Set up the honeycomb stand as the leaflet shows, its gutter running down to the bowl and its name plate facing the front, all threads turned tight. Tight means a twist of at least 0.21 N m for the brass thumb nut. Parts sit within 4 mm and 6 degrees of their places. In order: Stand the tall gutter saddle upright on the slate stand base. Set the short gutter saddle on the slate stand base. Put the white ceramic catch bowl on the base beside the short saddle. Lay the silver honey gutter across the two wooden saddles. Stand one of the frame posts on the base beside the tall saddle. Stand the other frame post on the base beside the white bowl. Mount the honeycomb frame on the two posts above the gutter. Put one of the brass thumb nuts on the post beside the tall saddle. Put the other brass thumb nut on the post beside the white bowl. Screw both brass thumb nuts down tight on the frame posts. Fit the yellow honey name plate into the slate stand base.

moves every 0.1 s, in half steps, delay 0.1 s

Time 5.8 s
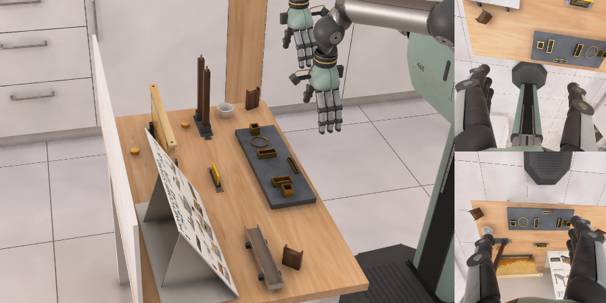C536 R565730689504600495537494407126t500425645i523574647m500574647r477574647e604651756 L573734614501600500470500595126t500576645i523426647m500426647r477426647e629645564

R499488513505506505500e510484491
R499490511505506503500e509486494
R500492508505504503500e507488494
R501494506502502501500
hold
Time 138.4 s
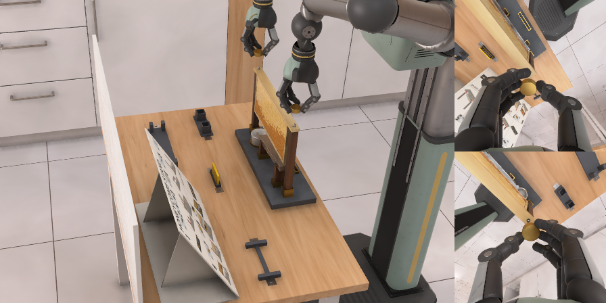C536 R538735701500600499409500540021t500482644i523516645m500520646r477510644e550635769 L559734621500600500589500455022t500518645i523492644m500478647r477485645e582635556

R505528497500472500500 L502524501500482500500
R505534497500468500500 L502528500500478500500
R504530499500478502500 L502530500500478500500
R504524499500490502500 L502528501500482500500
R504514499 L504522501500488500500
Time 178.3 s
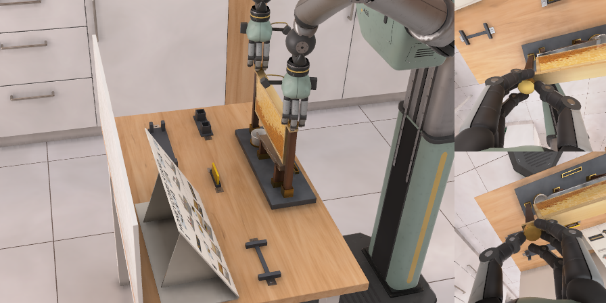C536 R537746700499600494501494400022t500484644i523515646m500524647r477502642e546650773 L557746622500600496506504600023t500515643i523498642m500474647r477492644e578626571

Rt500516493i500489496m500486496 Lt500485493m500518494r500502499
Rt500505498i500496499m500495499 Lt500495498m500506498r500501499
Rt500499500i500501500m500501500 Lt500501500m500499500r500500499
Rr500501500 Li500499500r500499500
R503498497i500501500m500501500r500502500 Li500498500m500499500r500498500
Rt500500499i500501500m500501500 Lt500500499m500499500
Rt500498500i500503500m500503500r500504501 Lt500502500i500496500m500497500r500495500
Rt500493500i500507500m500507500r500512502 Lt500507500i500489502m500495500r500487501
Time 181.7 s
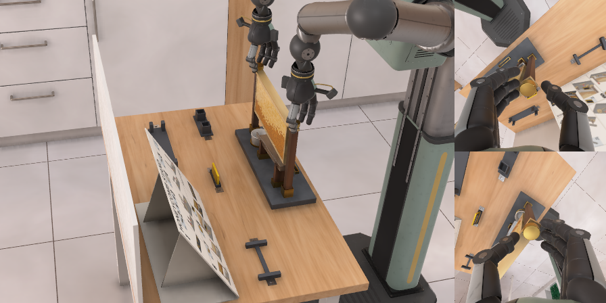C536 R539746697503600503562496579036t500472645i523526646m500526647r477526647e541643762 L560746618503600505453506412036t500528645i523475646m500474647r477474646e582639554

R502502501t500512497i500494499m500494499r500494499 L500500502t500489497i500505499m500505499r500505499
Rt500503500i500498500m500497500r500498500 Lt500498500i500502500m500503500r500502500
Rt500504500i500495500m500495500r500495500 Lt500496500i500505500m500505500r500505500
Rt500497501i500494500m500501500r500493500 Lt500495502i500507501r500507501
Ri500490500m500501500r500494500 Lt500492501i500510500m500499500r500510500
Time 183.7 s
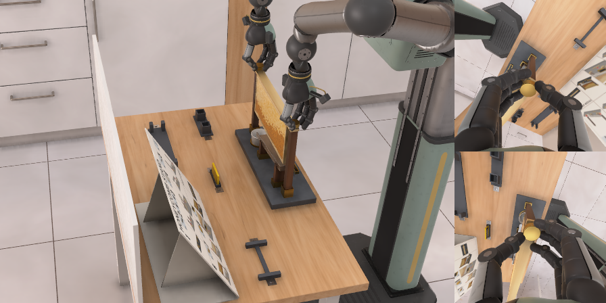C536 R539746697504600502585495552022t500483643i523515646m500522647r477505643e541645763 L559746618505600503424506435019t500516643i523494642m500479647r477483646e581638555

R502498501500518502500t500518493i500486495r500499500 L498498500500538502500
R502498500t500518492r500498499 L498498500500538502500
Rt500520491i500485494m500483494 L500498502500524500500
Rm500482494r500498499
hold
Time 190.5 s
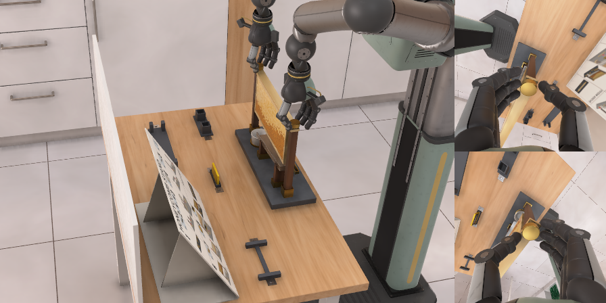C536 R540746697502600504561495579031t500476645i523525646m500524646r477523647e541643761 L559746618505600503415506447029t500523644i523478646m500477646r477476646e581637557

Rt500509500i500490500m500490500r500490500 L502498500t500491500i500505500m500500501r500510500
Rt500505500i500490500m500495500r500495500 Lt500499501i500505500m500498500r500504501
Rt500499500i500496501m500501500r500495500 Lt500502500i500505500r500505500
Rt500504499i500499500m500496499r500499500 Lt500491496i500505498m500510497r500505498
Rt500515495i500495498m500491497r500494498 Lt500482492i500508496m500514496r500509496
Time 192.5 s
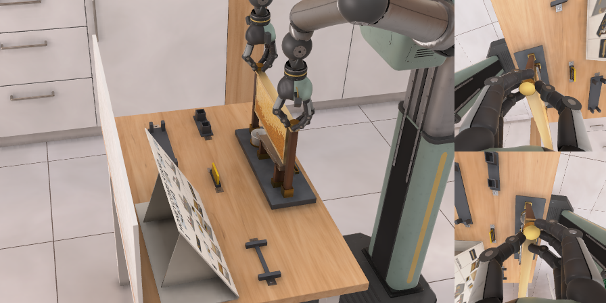C536 R539746697504600502590496544020t500484644i523516646m500522648r477502642e541645763 L557746619505600500401505509021t500516644i523497642m500477648r477486646e579634561

Lr500509496
R503500503500506500500
R501500504500520500500
R501500504500530502500
R501500504502522501500
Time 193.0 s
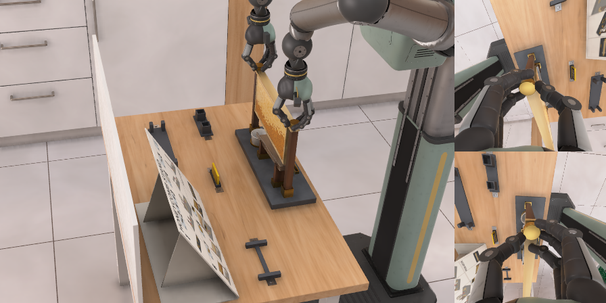C536 R538746697504600501593496535020t500484644i523516646m500522648r477502642e541645763 L557746619505600500401505510022t500516644i523497642m500477648r477486646e579634561

R503500503502510500500
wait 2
Rt500511496i500493498m500489497 Lt500489496m500512496r500505498
Rt500499500i500499500m500499500 Lt500501500m500501500r500501500
Ri500501500m500501500r500501500 Li500499500m500499500r500499500
L505498495
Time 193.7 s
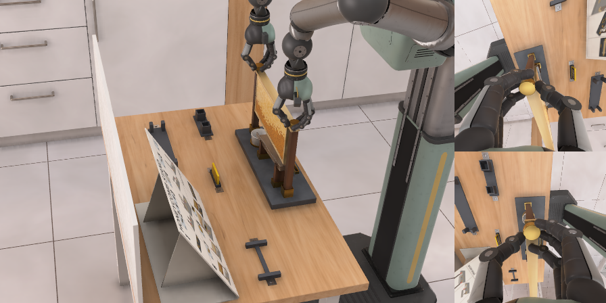C536 R538746697504600501596496529022t500483645i523516646m500522648r477502642e541645763 L557746619505600500401505510023t500517644i523497642m500476648r477486646e579634561

Rt500501500i500502500m500501500r500502501 Lt500500499i500498501r500499500
Rt500500499i500502500 Lm500499500r500498500
Rt500496500i500506500m500504500r500506501 Lt500504500i500494501m500496500r500494500
Rt500491500i500509500m500507499r500517503 Lt500510501i500484503m500494499r500488500
R504498499t500490500i500507500m500505498r500519503 Lt500511501i500482504m500497499r500487500
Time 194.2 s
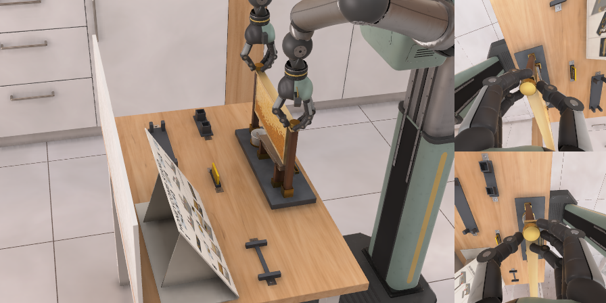C536 R538746697504600502596495529029t500479645i523520646m500526648r477506643e541645764 L557746619505600500401505511030t500520644i523493643m500473648r477481646e579634561

Rt500493500m500501499r500516503 Lt500506501i500485503m500500499r500492500
Rt500498500m500498500r500509502 Lm500503499r500498500
Rm500497500r500505501 Li500495500r500502500
Li500497501
hold
R502498500 Lm500501500
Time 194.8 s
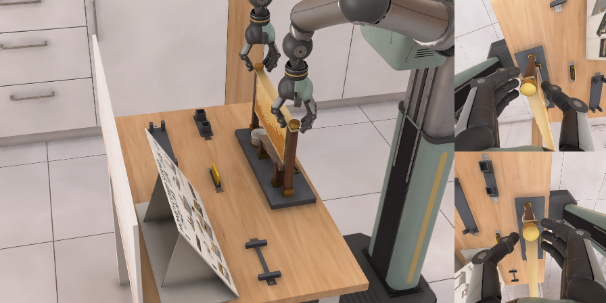C536 R539746697504600502596495529038t500472645i523526646m500527647r477525646e541645764 L557746618505600500401506511038t500528645i523475646m500473647r477473646e579634561

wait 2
R502482500 L502470500
R501466496500502500500t500498500i500502500m500502500r500503500 L502446500
R492458477500510502500t500495500i500506500m500505500r500506500e499472482 L504460499
R480458455501522504500t500491500i500509500m500509500r500509500e490468459 L504486499
R466466432501534504500t500489500i500511500m500511500r500511500e478476439 L501498498
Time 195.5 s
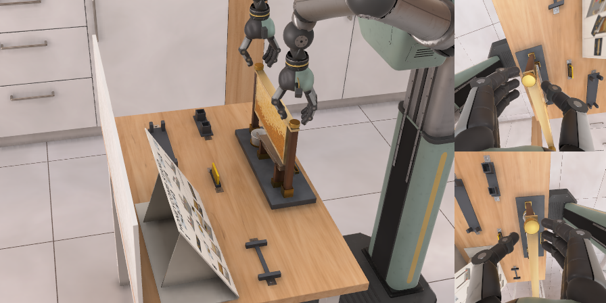C536 R537740695504600501597496525040t500471645i523528647m500528647r477528646e542642762 L557739619505600500401505511037t500528645i523474647m500474646r477474646e582629560

R456476416499542504500t500488500i500511500m500511500r500512500e472484422
R456492416499544504500t500487500i500512500m500512500r500512500
R462504423499544504500t500487500i500512500m500512500r500512500
R466522432500546506500t500489500i500510500m500510500r500510500
R470540439498546507500
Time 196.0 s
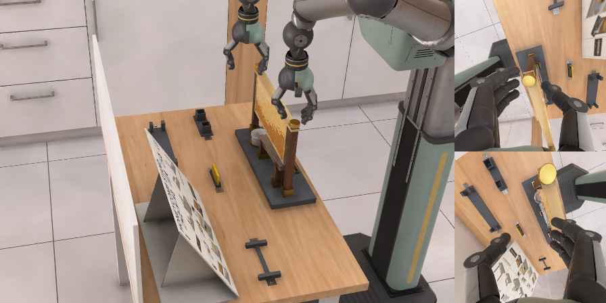C536 R526736674501600501599499488072t500455645i523545647m500545647r477545647e535639743 L557739618506600500401506510037t500528645i523474647m500474646r477474646e582629560

R472562447496546507500
R473580451496548507500
R476588454497548505500e479558441
R479592458497548505500
R479594460495546505500
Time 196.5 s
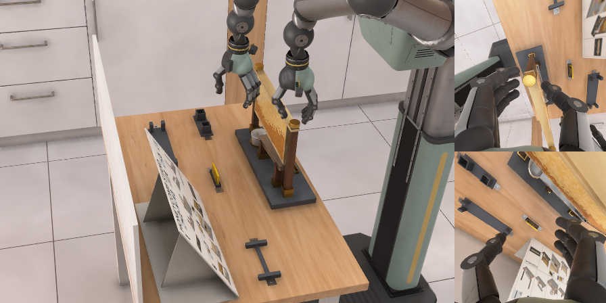C536 R519754659497600499583502445085t500448645i523550647m500550647r477551646e529651727 L557738618505600500401505511037t500528645i523474647m500474646r477474646e582629560

R480594462495546505500
R480592464495546505500
R480594462493546506500
R480594462493546506500
R480590464493542506500e511570448
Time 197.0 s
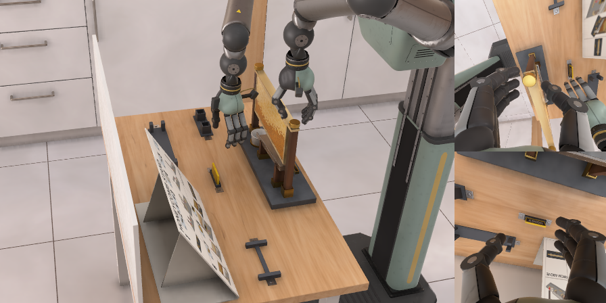C536 R513780647493600497551502414085t500448645i523550647m500551647r477551646e527672713 L557739618505600500401505511037t500528645i523474647m500474646r477474646e582629560

R484570471495534505500e513554455
R489546482497524505500
R496522493497512503500
R500506500
hold
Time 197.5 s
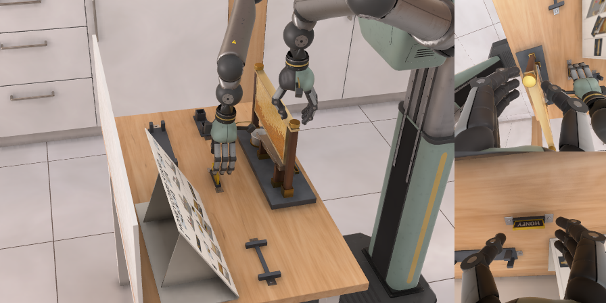C536 R509797639489599497524499403085t500448645i523550647m500551647r477551646e530685704 L557739618505600500401505511037t500528645i523474647m500474646r477474646e582629560

hold
R502498501
hold
hold
L501498504
hold
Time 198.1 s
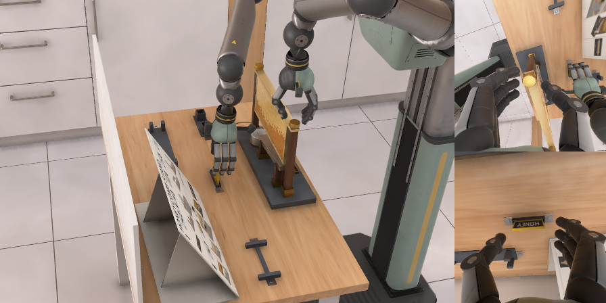C536 R509797640489599496525499403085t500448645i523550647m500551647r477551646e530685704 L557739618505600500401505511037t500528645i523474647m500474646r477474646e582629560

R501498504
hold
hold
R499520502
R497540503500498502500
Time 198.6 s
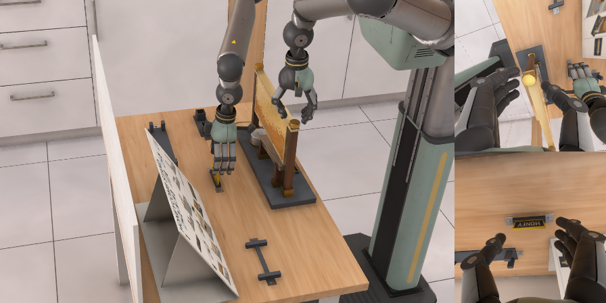C536 R508798640489599496525499403085t500448645i523550647m500551647r477551646e530685705 L557738618505600500401505511037t500528645i523474647m500474646r477474646e582629560

R497546503
R496540501
R500522500
hold
hold
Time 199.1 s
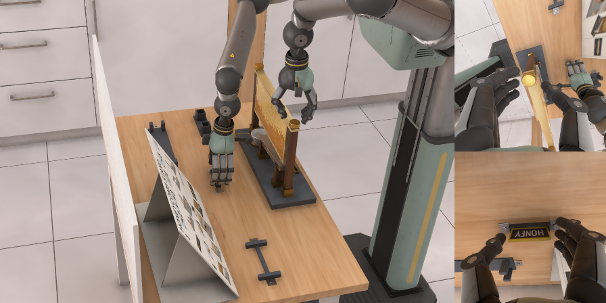C536 R507807640488599496525499403085t500448645i523550647m500551647r477551646e532692702 L557738618506600500401506511037t500528645i523474647m500474646r477474646e582629560

Rt500504500i500499500m500499500r500498500
Rt500507500i500495500m500495500r500494500
Rt500510500i500492500m500492500r500491500
Rt500510500i500489500m500490500r500489500
Ri500495500m500495500r500495500
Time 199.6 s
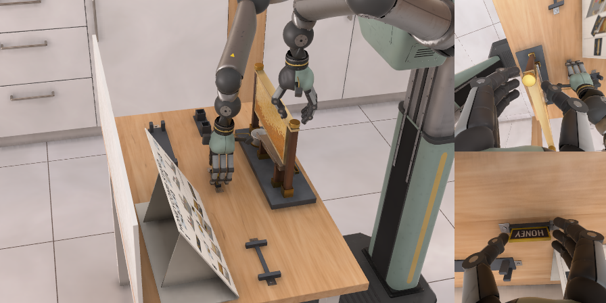C536 R507807640488599496525499403073t500455645i523545647m500545647r477544646e532692702 L557738618505600500401505511037t500528645i523474647m500474646r477474646e582629560

Rt500495500i500495500m500495500r500495500
Rt500498500i500498500m500498500r500498500
Rt500510499i500493499m500492499r500493499
Rt500523496i500488498m500488498r500488498
Rt500527495i500485498m500483498r500485498
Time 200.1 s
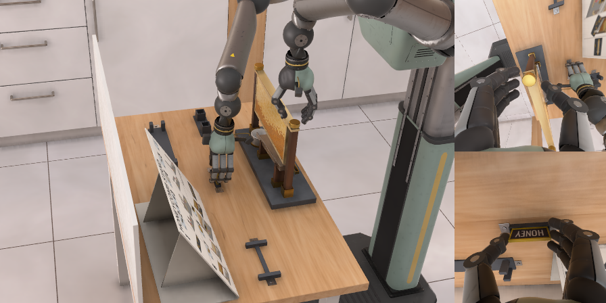C536 R507807640488599496525499403066t500457645i523537646m500541647r477536646e532692702 L557738618505600500401505511037t500528645i523474647m500474646r477474646e582629560

Ri500487498m500479497r500487498
Rt500517498i500494500m500481498r500494500
Rt500509499i500501501m500484499r500501501
Rt500505500i500505502m500485499r500505502
Rt500504500i500506501m500487499r500506501
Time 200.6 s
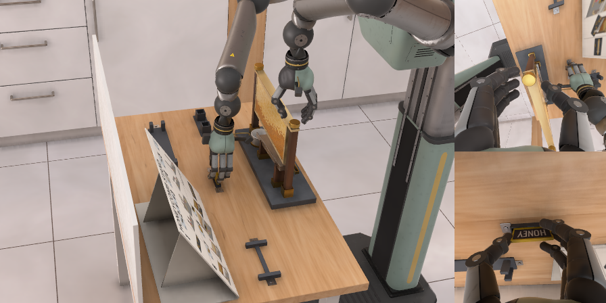C536 R507807640488599496525500403065t500461645i523525645m500543647r477524645e532692702 L557738618505600500401505511037t500528645i523474647m500474646r477474646e582629560

Rt500502500i500505501m500489499r500505501 L503498495
R502486500t500502500i500504501r500504501 L500486461500500506500e533492469
R502468501m500491500 L501474432501500510500e562488443
R509442502t500502500i500502500m500492500r500502500 L503480448502500508500e547494457
R519422503i500502500r500502500 L504492483
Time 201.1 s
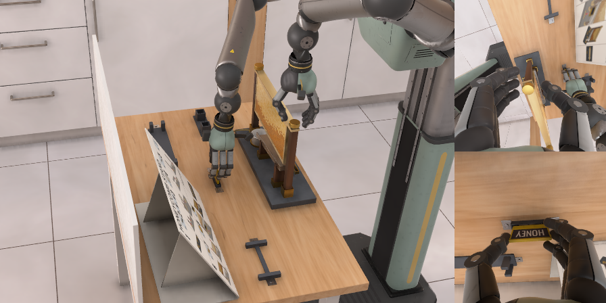C536 R507804640488599496526499403066t500457645i523531647m500541647r477530647e531690703 L556736610502600500401502510037t500528645i523474647m500474646r477474646e589628554

R525406508e486438526
R526400514t500505500m500492499r500500499e488434526
R530394511t500507500i500499500m500491499r500498500e491434523
R533396508t500509499i500498499m500490499
R535394508r500498500
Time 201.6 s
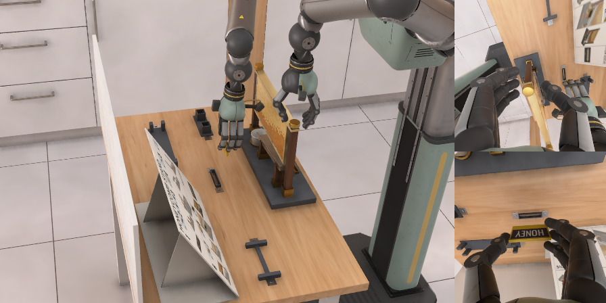C536 R514779642488599496526499403066t500457645i523532647m500540647r477531646e527674711 L556735608501600500401501511037t500528645i523474647m500474646r477474646e591627552

R533396508t500508499m500491499r500499500e501436520 L504500499
R531396509t500505500m500491499r500501500e508414508
R535400508t500504500i500501500m500492499e516396500
R544408510t500503500i500502501r500502500e519406503
R552420511t500503500e522418507
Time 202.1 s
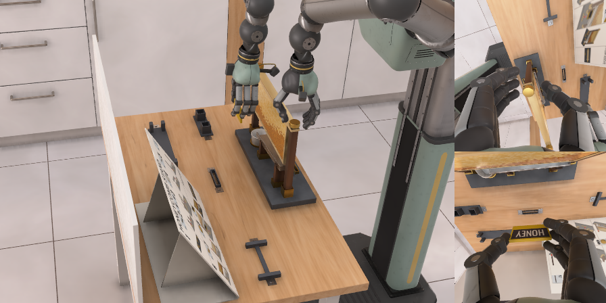C536 R523748645487599496526500403066t500457645i523531646m500541647r477530646e529652716 L557735608501600500401500511037t500528645i523474647m500474646r477474646e592627552

R564438515e521436509
R572454517t500505500m500492499e515458511
R585470520500500498500t500507499i500498499m500491499r500499500e512472505
R594482520t500508499m500490499r500498500e517460494
R600494522e518464481
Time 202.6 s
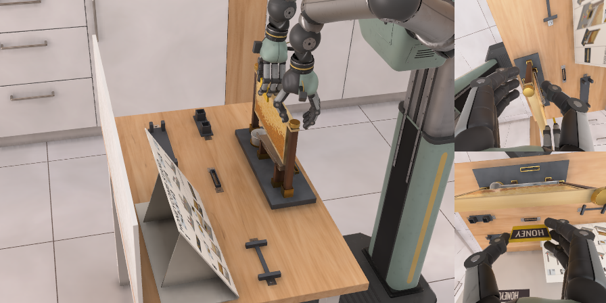C536 R543735649488599496526499403066t500457645i523531646m500540647r477531646e534636718 L557735608501600500401500511037t500528645i523474647m500474646r477474646e592627552

R600502522t500507500m500491499r500499500e510484475
R591516518t500505500i500501500m500492499r500501500e502502467
R576530516t500504500
R561546513t500503500i500502501
R548562511m500493500r500501500
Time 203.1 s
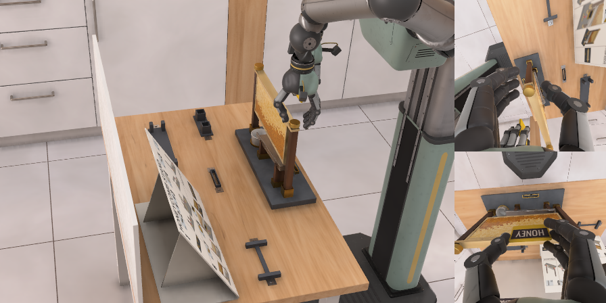C536 R566739654488599496526499403066t500457645i523531646m500541647r477531646e536632710 L557735608500600500401500511037t500528645i523474647m500474646r477474646e591627552

R531578507t500504499m500492499
R517592504t500506500i500499500m500491500r500499500
R509600502t500508499i500498499m500490499
R504602501500498500500
R500592502t500507500i500499500m500491499
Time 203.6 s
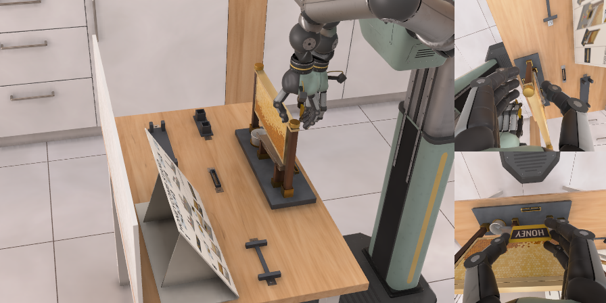C536 R573764655489599496526499403066t500457645i523531646m500540647r477530646e533650697 L557735608500600500401500511037t500528645i523474647m500474646r477474646e591627552

R496584501t500505500m500492499
R492576500t500504500i500501500r500501500
R487572499t500503500i500501500
R485568498m500493499
R484558496
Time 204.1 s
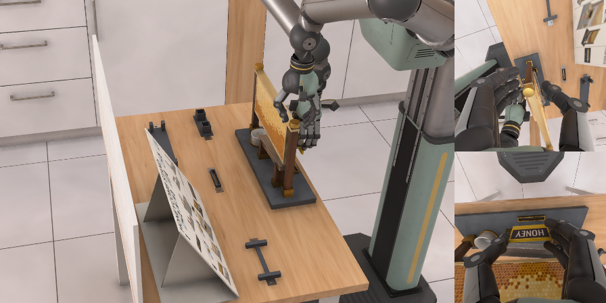C536 R571787654489599496526499404066t500457645i523532646m500540647r477531646e531670694 L557735608500600500401500511037t500528645i523474647m500474646r477474646e591627552

R487542497t500506500m500491499
R492528500t500507499i500499500r500499500
R498514500
hold
Rt500506500
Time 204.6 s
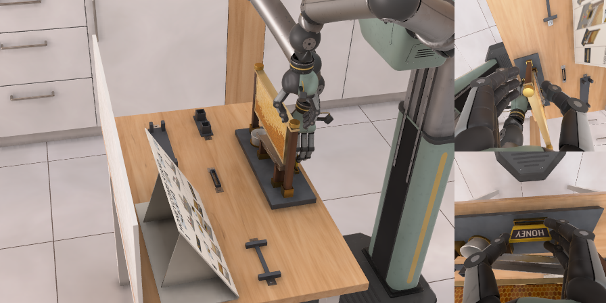C536 R568796653489599496526499403066t500457645i523531646m500540647r477531646e531679695 L557735608500600500401500511037t500528645i523474647m500474646r477474646e591627552

Rt500505500i500501500m500492499r500501500
Rt500503500
R502502501m500493500r500502500e501496496
R502504501500502502500r500501500
R502508500t500506500m500492499
R502512500499502502500t500507500i500499500m500491499r500499500
